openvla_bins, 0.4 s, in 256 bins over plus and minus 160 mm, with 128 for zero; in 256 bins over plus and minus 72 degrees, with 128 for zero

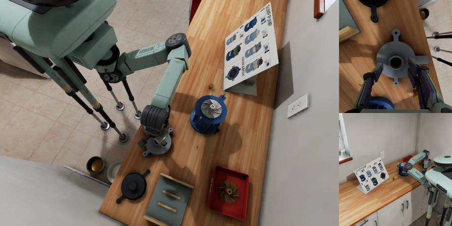R -53 116 729, -2 41 91, -70 -65 28, 62. Base. Camera 798, 2 -41 -91

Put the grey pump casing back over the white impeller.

128 137 149 128 128 128 131 128 128 128
